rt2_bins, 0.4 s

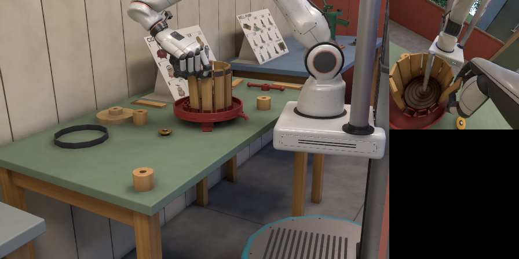R 484 57 926, -9 -17 -98, -97 26 4, 17, tips 24 39 155, 24 92 157, 9 64 89, -15 61 80, -31 59 73. Base. Camera -25 1487 1302, 31 -89 -34, -95 -32 -3

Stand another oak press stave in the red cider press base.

0 128 127 121 131 127 128 252 128 128 128 128 128 128 128 128 128 128 128 128 128 128 128 128 128 128
